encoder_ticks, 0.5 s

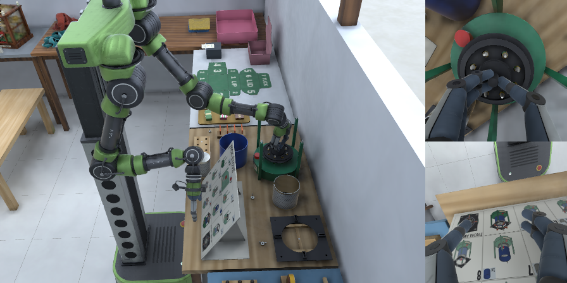R joints -1 -29 129 -41 -101 -92, 270 -289 139, 0 0 -100, 9 100 0, 87, tips 0 -53 146, 12 52 147, -12 52 147. L joints -19 32 58 -32 -72 -119, 665 67 128, -7 -3 -100, 79 60 -7, 5, tips 0 10 144, 12 -13 146, -12 -12 145. Torso joints 727. Base. Camera 355 -1271 1327, 0 76 -65, 100 -3 -4
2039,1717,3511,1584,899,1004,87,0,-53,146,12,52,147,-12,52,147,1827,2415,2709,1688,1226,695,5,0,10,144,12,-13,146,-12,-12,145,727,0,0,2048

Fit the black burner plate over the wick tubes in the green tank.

1987,1708,3529,1583,879,1018,88,0,-53,146,12,52,147,-12,52,147,1828,2414,2711,1688,1226,694,14,0,15,144,12,-17,147,-12,-17,146,727,0,0,2048
